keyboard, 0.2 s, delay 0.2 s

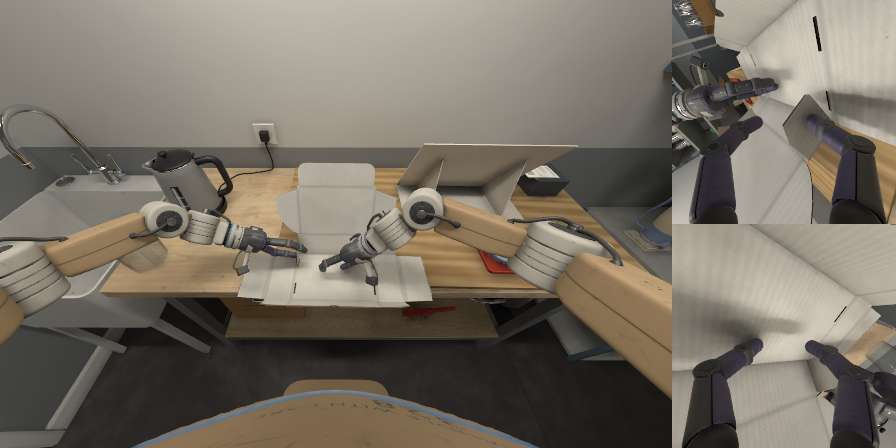R -3 546 326, -52 85 13, -82 -44 -37, 49, tips 0 -33 146, 0 33 146. L -106 506 348, 85 52 8, -52 80 31, 51, tips 0 35 146, 0 -33 147. Base. Head 0 48. Camera 593, 0 75 67, 100 0 0

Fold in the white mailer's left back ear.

R> z10 L> d16 f5 w13 x2
